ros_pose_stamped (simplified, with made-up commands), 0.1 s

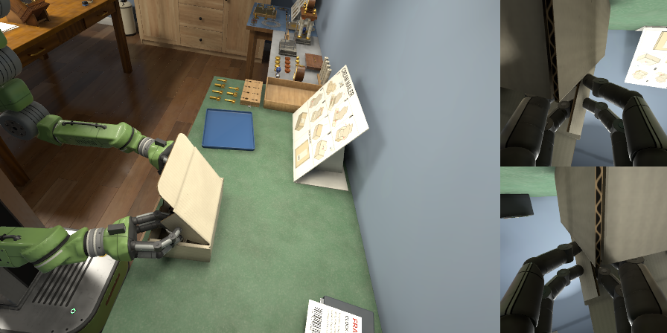R 602 -106 931, 95 32 -2, -32 95 3, 1, tips 19 -7 145, 18 11 148, -18 10 148, -18 -8 145. L 604 104 931, 95 -32 -2, 31 95 -2, 0, tips 18 5 145, 18 -8 147, -18 -8 147, -18 5 146. Base. Camera 734 -432 1495, 3 71 -70, 99 8 12
right_pose: {position: {x: 0.6025, y: -0.1064, z: 0.9305}, orientation: {x: -0.105, y: 0.707, z: 0.123, w: 0.689}}
right_gripper: {position: 0.0014}
right_thumb: {thumb_x: 0.0187, thumb_y: -0.0066, thumb_z: 0.1454}
right_index: {index_x: 0.0184, index_y: 0.0108, index_z: 0.1481}
right_middle: {middle_x: -0.0184, middle_y: 0.0096, middle_z: 0.1479}
right_ring: {ring_x: -0.0184, ring_y: -0.0079, ring_z: 0.1447}
left_pose: {position: {x: 0.6037, y: 0.1037, z: 0.9309}, orientation: {x: 0.106, y: 0.707, z: -0.119, w: 0.689}}
left_gripper: {position: 0.0000}
left_thumb: {thumb_x: 0.0180, thumb_y: 0.0049, thumb_z: 0.1447}
left_index: {index_x: 0.0184, index_y: -0.0076, index_z: 0.1467}
left_middle: {middle_x: -0.0184, middle_y: -0.0077, middle_z: 0.1471}
left_ring: {ring_x: -0.0184, ring_y: 0.0052, ring_z: 0.1455}
base: {forward: 0.0000, left: 0.0000, turn_left: 0.000}

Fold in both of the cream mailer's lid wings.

right_pose: {position: {x: 0.6032, y: -0.1060, z: 0.9299}, orientation: {x: -0.107, y: 0.707, z: 0.123, w: 0.689}}
right_gripper: {position: 0.0104}
right_thumb: {thumb_x: 0.0187, thumb_y: -0.0131, thumb_z: 0.1460}
right_index: {index_x: 0.0184, index_y: 0.0168, index_z: 0.1472}
right_middle: {middle_x: -0.0184, middle_y: 0.0157, middle_z: 0.1469}
right_ring: {ring_x: -0.0184, ring_y: -0.0149, ring_z: 0.1453}
left_pose: {position: {x: 0.6040, y: 0.1023, z: 0.9288}, orientation: {x: 0.108, y: 0.708, z: -0.121, w: 0.688}}
left_gripper: {position: 0.0003}
left_thumb: {thumb_x: 0.0181, thumb_y: -0.0121, thumb_z: 0.1357}
left_index: {index_x: 0.0184, index_y: 0.0243, index_z: 0.1256}
left_middle: {middle_x: -0.0184, middle_y: 0.0264, middle_z: 0.1241}
left_ring: {ring_x: -0.0184, ring_y: -0.0228, ring_z: 0.1294}
base: {forward: -0.0001, left: 0.0000, turn_left: 0.000}
